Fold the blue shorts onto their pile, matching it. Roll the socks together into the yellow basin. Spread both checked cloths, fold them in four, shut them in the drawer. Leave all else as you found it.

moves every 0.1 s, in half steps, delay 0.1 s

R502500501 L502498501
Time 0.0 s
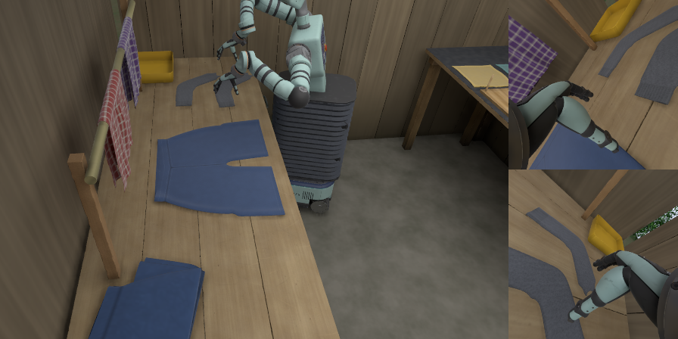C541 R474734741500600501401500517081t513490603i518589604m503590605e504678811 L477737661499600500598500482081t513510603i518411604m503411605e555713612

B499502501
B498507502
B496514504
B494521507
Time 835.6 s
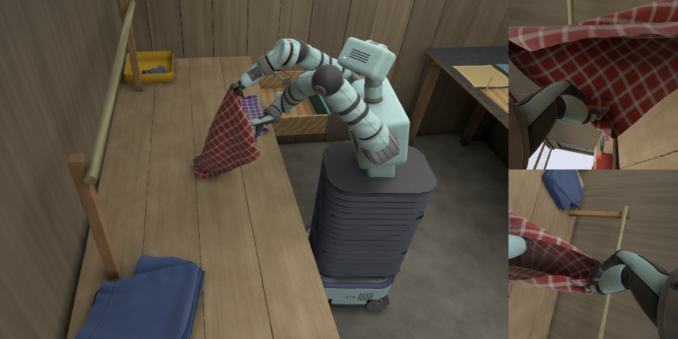C541 R492667543447571547434500425000t510535605i518539604m503541607e546660608 L506710526485570430584546528000t513463605i518459605m503461606e561640515

R502498508 L510494482499516497500e494502444
R503496511 L513492477498522495500e497504427
R505496512 L513490473499524493500
R507496513 L511486472498524495500
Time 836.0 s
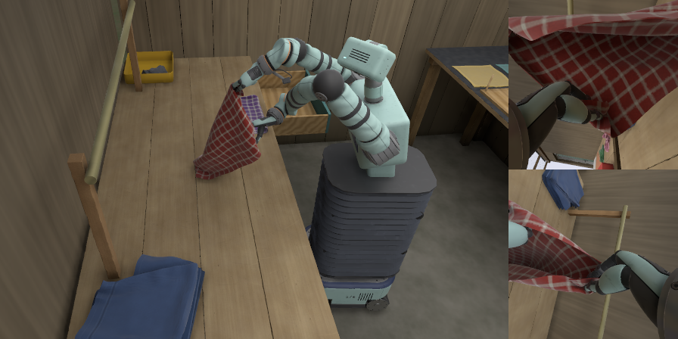C541 R492667545447571547434500425000t510535605i518539604m503541607e546660610 L508709522478570432588544516000t512463605i518459605m503461606e561640500

R506496515 L513484473498526495500i496525485
R507494516m502484489 L512484475499526493500
R508494514500498500500 L511484476499524493500
R508494514 L510482478498524495500
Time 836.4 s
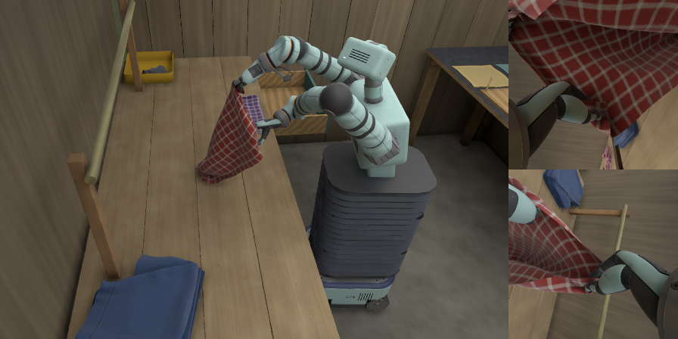C541 R493666548447571547434500425000t510535605i518539604m503541607e545659613 L509705517468571437592539498000t512463605i518459605m503461606e565642483

R507494516 L508482482498526495500
R510492515 L507482483499526493500
R510492515 L506480485497526494500
R510492515 L505478487496526495500
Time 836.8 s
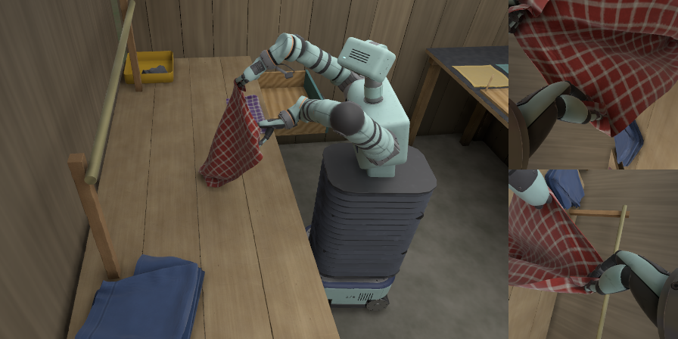C541 R495665551446571546435500424000t510535605i518539604m503541607e545659616 L510701513460572443592535480000t512463605i518460605m503461606e571647467

R512490516501500503500 L502478488494524494500
R515488515 L501476489494524494500
R518488517 L501472489494526494500
R521486516502500501500 L501470489494526494500
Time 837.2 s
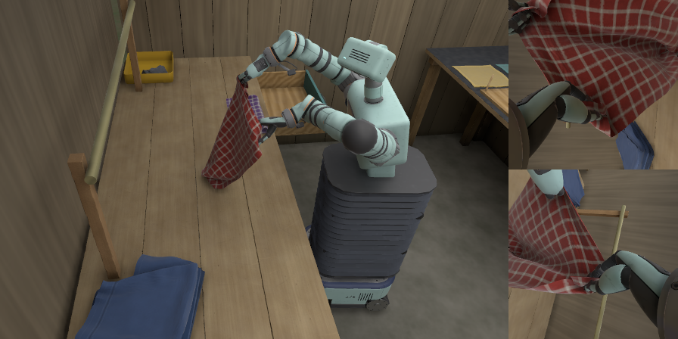C541 R497663554445570546435500424000t510535605i518539604m503541607e546657620 L510696511453571448587530461000t512463605i518460605m503461606e579653456

R521484516 L501468489494526494500
R521484516501500503500 L500468491496526495500
R523486517 L499466493496526495500
R524484518 L499462493494526494500
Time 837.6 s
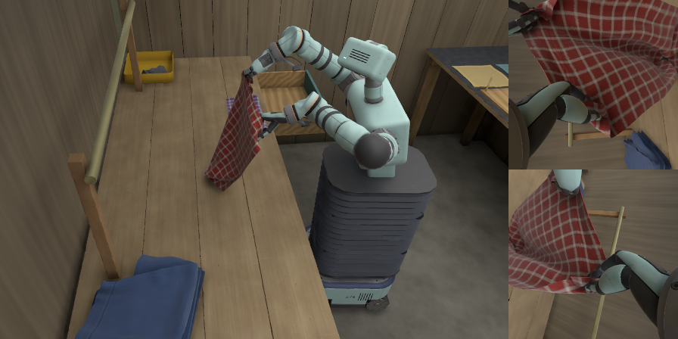C541 R501660556444568547436500423000t510535605i518539604m503541607e548655623 L510689509446570454579524444000t511463605i518460605m503460606e586657449

R525484516502500501500 L499462493495524493500
R524484518 L498460495497524494500
R526484519 L499460497496526495500
R526484519501500503500 L499460497494526494500
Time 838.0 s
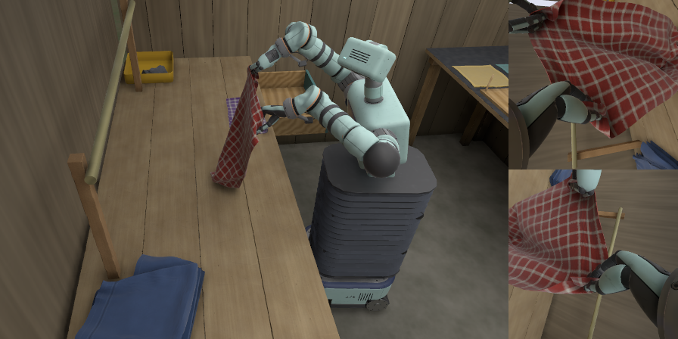C541 R506657560443568547436500423000t510535605i518539604m503541607e550651626 L509680507441571461568518429000t511463605i518460605m503460606e590660445

R524484522 L500460500495526497500
R525484525 L502458505496526500500
R526486528502500501500 L500458512495526502500
R526486531 L499458518495526502500
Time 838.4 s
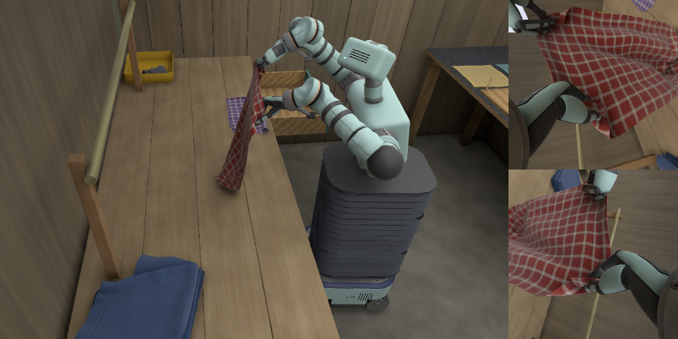C541 R512653564442567547437500422000t510535605i518539604m503542607e553649631 L509671508435570469553512416000t511463605i518460605m503460606e591660445

R527486533 L498456524495526502500e493482512
R526486535 L496454528495526502500
R528486536501500503500 L496452532495526502500
R529488534 L497452535495526502500
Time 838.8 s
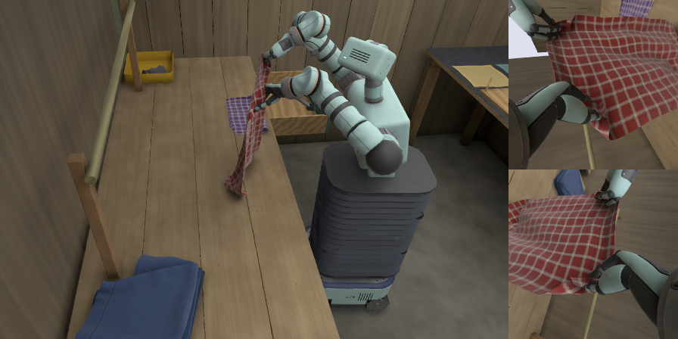C541 R517651570441566547437500422000t510535605i518539604m503542607e556646638 L508661513429567478536508407000t511463604i518460605m503460606e589655448

R528486532 L496452532495526502500
R528482527502500501500 L498450529494528503500
R527480522 L499448522494528503500
R526478515 L501450514495526502500
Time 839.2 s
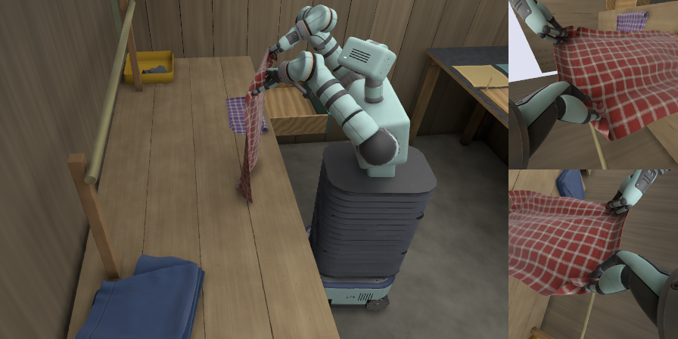C541 R523647576440564548438500422000t510535605i518539604m503542607e560643643 L507651520425565489517502401000t511463604i518461605m503460606e584652453

R526472510501500503500 L505450507496518503500
R525466505503500504500 L510448503498508504500
R526456498503500504500 L519448499500502504500e494492511
R525446496503500504500 L525448496502500505500e494498506
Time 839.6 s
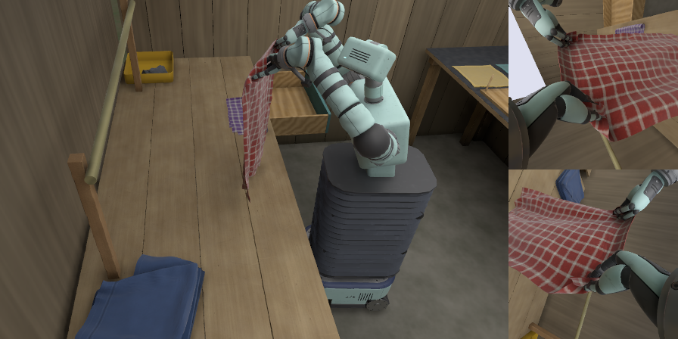C541 R528640578439563548438500422000t510535605i518539604m503542607e565639642 L508640521422563495506499400000t511463604i518461605m503460606e582650456

R520448493504500505500 L524452493502500505500
R516458493 L522462494
R512474495 L516476495
R507488499
